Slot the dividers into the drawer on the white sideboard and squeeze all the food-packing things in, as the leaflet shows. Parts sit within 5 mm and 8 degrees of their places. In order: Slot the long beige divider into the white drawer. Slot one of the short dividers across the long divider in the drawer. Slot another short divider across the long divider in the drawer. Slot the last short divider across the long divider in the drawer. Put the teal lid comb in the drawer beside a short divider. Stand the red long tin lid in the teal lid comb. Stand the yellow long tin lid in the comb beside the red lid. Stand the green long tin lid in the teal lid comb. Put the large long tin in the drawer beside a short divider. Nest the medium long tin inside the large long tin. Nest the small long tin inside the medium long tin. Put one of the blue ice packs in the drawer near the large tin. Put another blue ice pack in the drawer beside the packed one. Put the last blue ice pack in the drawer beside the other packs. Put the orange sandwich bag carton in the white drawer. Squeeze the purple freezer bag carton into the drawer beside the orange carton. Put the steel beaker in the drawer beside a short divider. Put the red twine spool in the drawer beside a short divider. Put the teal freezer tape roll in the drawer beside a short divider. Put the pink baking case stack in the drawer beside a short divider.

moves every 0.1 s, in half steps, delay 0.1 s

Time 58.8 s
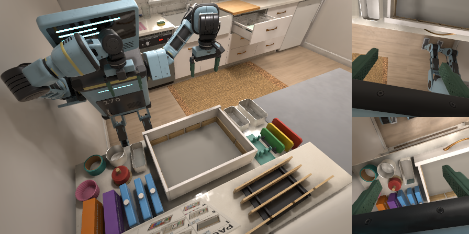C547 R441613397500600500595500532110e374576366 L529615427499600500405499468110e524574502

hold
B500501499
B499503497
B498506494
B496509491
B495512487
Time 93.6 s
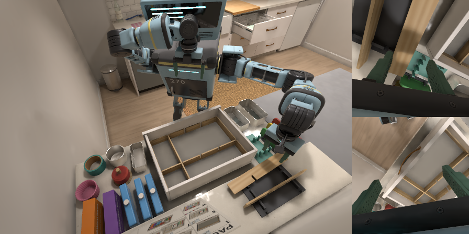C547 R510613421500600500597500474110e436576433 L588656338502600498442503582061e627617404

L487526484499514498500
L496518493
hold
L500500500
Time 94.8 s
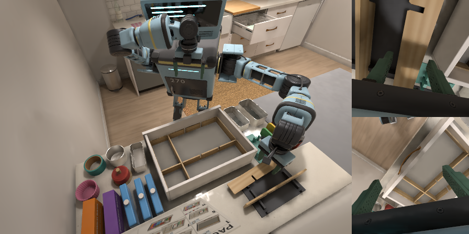C547 R510613421500600500596500474110e436575433 L584669333503600497453504588061e624621401

L500518500
hold
hold
L500500500498500501460
L500500500499500503460
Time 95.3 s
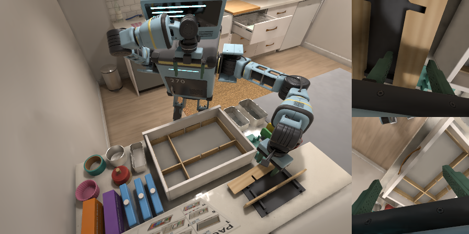C547 R510613421500600500596500474110e436575433 L584672333502600497453504588061e625622401

L502500499501500502460
L500500500500502500460
L498500501500500500490
L500500500500500500490
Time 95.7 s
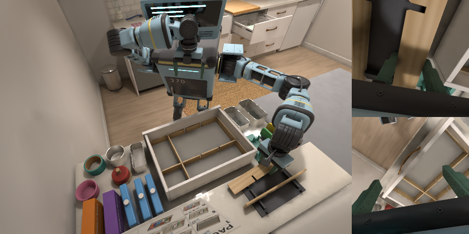C547 R510613421500600500596500474110e436575433 L585672333501600496454504589044e625622401

L500500500500500500490
hold
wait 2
L500494500
L498470501
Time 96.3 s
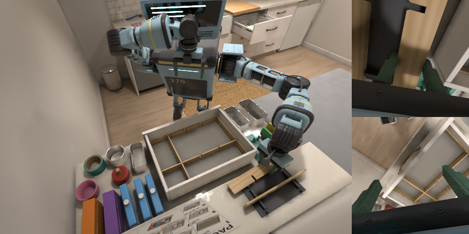C547 R510613421500600500597500474110e436575433 L584672333502600496453504588044e625622402

L490446507503498501500
L473446521509492504500
L454462538516484509500e489482492
L440476550521480514500
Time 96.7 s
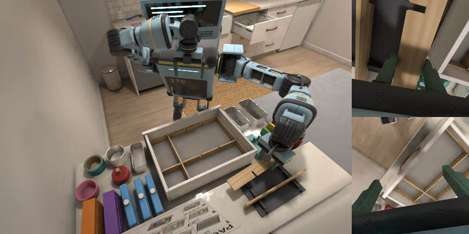C547 R510612421500600500597500474110e436575433 L582664335500600499451501587044e624620401

R500502496499500498460 L432484556522478516500
R497508481497500490460 L429486558523476517500
R490520460495500482460 L428490561524476519500
R485528442493500474460 L426488557522476520500
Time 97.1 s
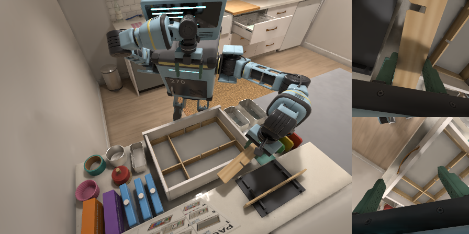C547 R510613420503600499596497474087e434577433 L568660347489598514438482577044e623619400

R485532429492500468460 L426486557520476521500e504500503
R485534424491500466470 L428486556518476522500
R485534424491500466500 L427486554518476522500
R485534424491500466500 L427488554518476522500
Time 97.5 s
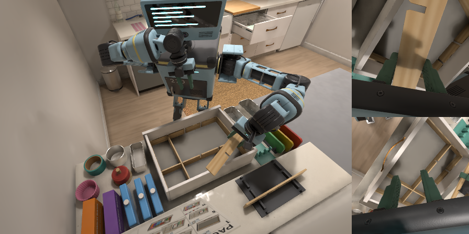C547 R506620405524597493593475475030e422588429 L553657360471593525430462561044e623620400

R483532425488500465500e446568497 L426486553515476524500
R485530429489500467500e453564500 L427486554514476527500
R486528435491500471500e462558500 L427484554514476527500
R488522447494500476500 L428484552514476527500e515508512
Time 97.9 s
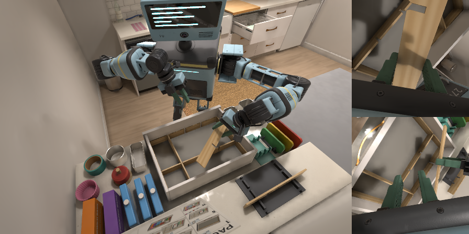C547 R503627389547587487584451477028e411603428 L537654372452583529429444542044e626623402

R491516462495500482500 L429484549511476526500e513502511
R496506480 L432484547509476525500
R499502494498500496500 L439488543506480524500
L453492532504484520500
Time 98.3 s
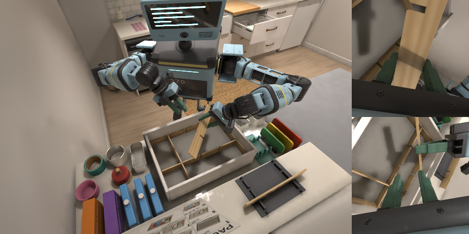C547 R501630381559579484577439480028e407610428 L522651383433570526434428524044e628624404

L467492520503488514500
L483496511
hold
L500500500
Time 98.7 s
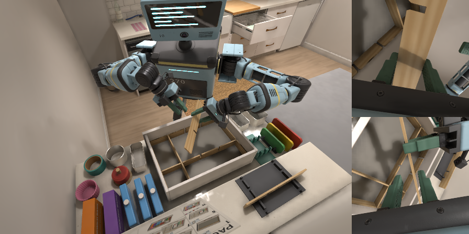C547 R501631381559579484576439480028e406611428 L515649389424562521440421516044e629625405

hold
R503502501
R516518496502500504500
R530536493503502505500
R538544491503502505500
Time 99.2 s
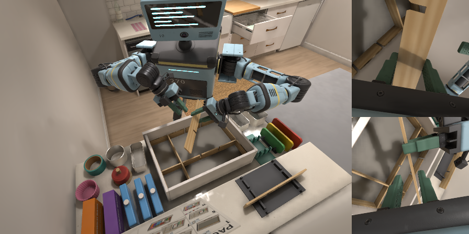C547 R503633380558580484577440479028e409611427 L514649389424562521440421517044e629625404

R536542490500500504500
R529540491499500503500
R527538495
R527538495
